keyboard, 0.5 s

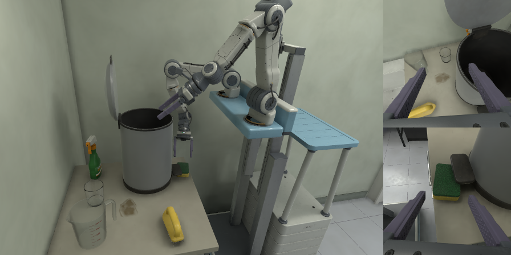R -2 726 1142, 2 66 -75, -100 0 -3, 80. L -94 352 855, -75 65 -5, -7 0 100, 80. Camera 792, 3 43 90, 100 -6 0

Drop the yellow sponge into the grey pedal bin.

R> d1 f35 s31
